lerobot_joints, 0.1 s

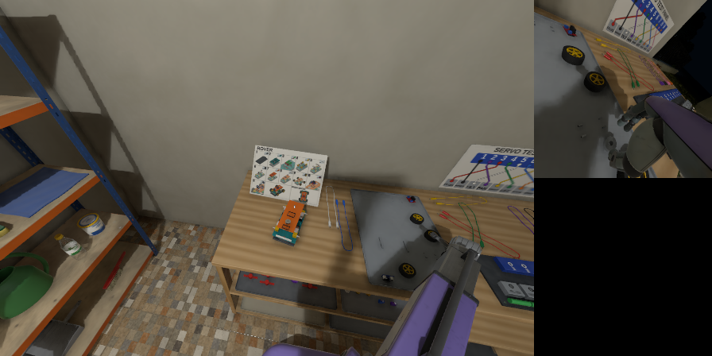R joints 43 78 154 -12 -43 21, 575 -508 855, 0 1 -100, 54 -84 -1, 39, tips 15 21 122, 24 75 123, 6 74 123, -9 31 78, -18 32 70. Torso joints 691. Base. Camera 39 183 1680, 75 13 -65, 17 -99 0
{"j1.pos": 43.1, "j2.pos": 77.8, "j3.pos": 153.8, "j4.pos": -12.3, "j5.pos": -42.6, "j6.pos": 20.7, "grip.pos": 42, "thumb_x.pos": 14.6, "thumb_y.pos": 20.7, "thumb_z.pos": 121.9, "index_x.pos": 23.8, "index_y.pos": 74.6, "index_z.pos": 122.7, "middle_x.pos": 6.3, "middle_y.pos": 74.3, "middle_z.pos": 123.0, "ring_x.pos": -8.7, "ring_y.pos": 31.3, "ring_z.pos": 78.1, "little_x.pos": -18.3, "little_y.pos": 32.1, "little_z.pos": 69.9, "t1.pos": 690.9, "forward.pos": 0.0, "left.pos": 0.0, "turn_left.pos": 0.0}

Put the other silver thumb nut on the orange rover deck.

{"j1.pos": 43.2, "j2.pos": 77.1, "j3.pos": 154.5, "j4.pos": -12.7, "j5.pos": -41.7, "j6.pos": 21.1, "grip.pos": 42, "thumb_x.pos": 14.7, "thumb_y.pos": 20.7, "thumb_z.pos": 121.9, "index_x.pos": 23.8, "index_y.pos": 74.2, "index_z.pos": 122.7, "middle_x.pos": 6.3, "middle_y.pos": 74.4, "middle_z.pos": 123.0, "ring_x.pos": -8.7, "ring_y.pos": 31.1, "ring_z.pos": 77.6, "little_x.pos": -17.7, "little_y.pos": 32.4, "little_z.pos": 70.0, "t1.pos": 690.9, "forward.pos": -0.2, "left.pos": 0.2, "turn_left.pos": 0.0}
